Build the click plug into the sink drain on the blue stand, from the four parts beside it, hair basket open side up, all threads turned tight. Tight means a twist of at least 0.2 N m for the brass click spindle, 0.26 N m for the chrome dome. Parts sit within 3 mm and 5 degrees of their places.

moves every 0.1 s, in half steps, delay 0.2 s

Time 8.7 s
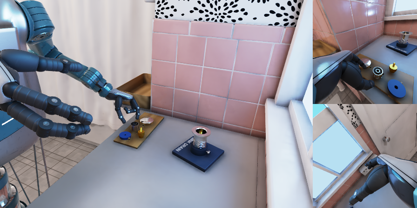C526 R474530322584533543531534411096t515488623i521606624m504606625e406545268 L480608441531582452416500445028t515483624i516424625m506457574e382553487

R499456501e492556618 L500454500e463520434
R500458500e487540624 L500458500e473510437
R501472499e485532625 L500470500e481512441
Re488532617 Le488518448
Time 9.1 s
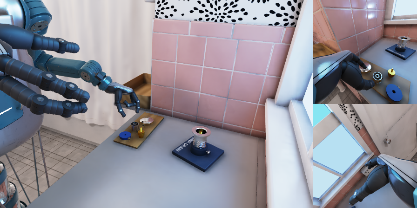C526 R474522322584533543532535412096t515488623i521606624m504606625e405556286 L480600441532582452416500445028t515483624i516424625m506457574e375558475

R503500500e495522574
Re500508527
hold
hold
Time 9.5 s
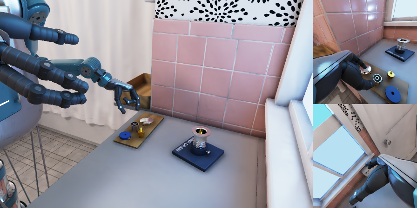C526 R474520322584533543531535412096t515488623i521606624m504606625e403562308 L480597441531582452416500445028t515483624i516424625m506457574e372561465

hold
R500500500 L507520487e510506501
L515540475e520516494
L519548471e523522486
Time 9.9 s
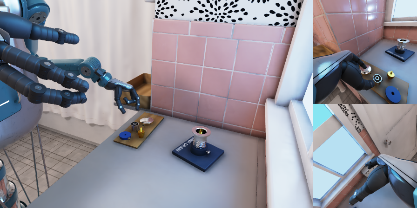C526 R474519322584533543531534411096t515488623i521606624m504606625e403563309 L480598441531582452416500445028t515483624i516424625m506457574e372561465

L519546471e524518492
L515540475e521514492
L511532483e515514487
L507518490e508510488
